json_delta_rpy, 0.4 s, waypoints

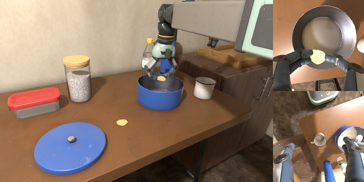R 597 -224 266, 0 0 -100, 25 97 0, 126, tips 0 -75 146, 12 74 147, -12 74 147. L 712 -6 115, 6 -1 -100, -23 -97 0, 29, tips 0 24 129, 12 -20 130, -12 -25 131. Camera 163 433 412, 76 -46 -46, -50 -87 4

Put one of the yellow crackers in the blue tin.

{"right": {"position": {"x": 0.0, "y": 0.3, "z": 0.0}}, "left": {"position": {"x": 0.0, "y": -17.2, "z": -7.2}, "rotation": {"roll": -0.2, "pitch": -0.2, "yaw": 0.0}, "grip": 0.11, "thumb": {"thumb_x": 0.0, "thumb_y": -2.7, "thumb_z": -1.5}, "index": {"index_x": 0.0, "index_y": -0.2, "index_z": 0.0}, "middle": {"middle_x": 0.0, "middle_y": 5.3, "middle_z": -2.4}}}
